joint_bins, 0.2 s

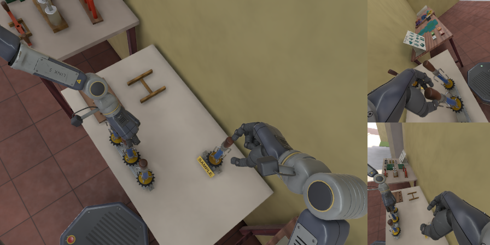R joints 58 78 -50 91 99 -91 11, 476 -212 1391, -21 37 -90, 87 49 0, 24, tips 15 20 124, 15 74 125, 7 43 74, -10 40 66, -22 39 60. L joints 37 89 -131 89 -39 29 97, 411 97 1056, 0 0 -100, 6 100 0, 33, tips 19 -21 124, 27 -70 125, 5 -69 125, -10 -42 57, -22 -42 52. Torso joints 835. Base. Camera 232 -172 1946, 37 15 -92, 59 -80 10

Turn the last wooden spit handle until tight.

128 128 128 128 128 128 128 63 128 128 128 128 128 128 128 128 128 128 128 128 128 128 128 127 139 112 146 134 85 161 100 127 127 128 128 129 128 129 129 128 128 129 130 129 128 129 128 128 128 128
